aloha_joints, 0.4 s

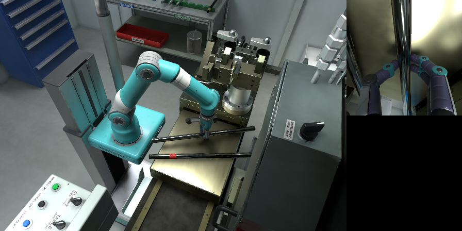R joints -17 22 107 -16 60 -120, 411 109 32, 0 0 -100, -53 85 0, 15, tips 0 -15 121, 10 15 123, -10 15 123. Torso joints 532. Camera 565 -558 949, -27 59 -76, 91 41 -1
[-0.301, 0.389, 1.865, -0.280, 1.040, -2.101, 0.14, 0.000, -0.015, 0.121, 0.010, 0.015, 0.123, -0.010, 0.015, 0.123, 0.532]

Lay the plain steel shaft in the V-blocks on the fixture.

[-0.299, 0.357, 1.835, -0.303, 1.113, -2.126, 0.00, 0.000, 0.014, 0.104, 0.010, -0.008, 0.112, -0.010, -0.009, 0.112, 0.532]
